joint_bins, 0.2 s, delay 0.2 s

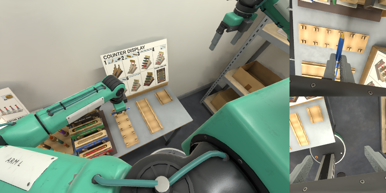R joints 73 53 -52 128 -83 115 -107, 437 -245 1255, 0 0 -100, 0 -100 0, 110. L joints 61 55 -88 119 64 -79 -21, 453 242 957, 0 -1 -100, 100 5 0, 10. Torso joints 806. Base. Camera 120 272 1580, 49 -25 -83, -39 -92 5

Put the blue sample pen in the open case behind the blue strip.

128 128 128 128 128 128 128 255 126 154 131 135 134 135 110 20 128 128 128 128
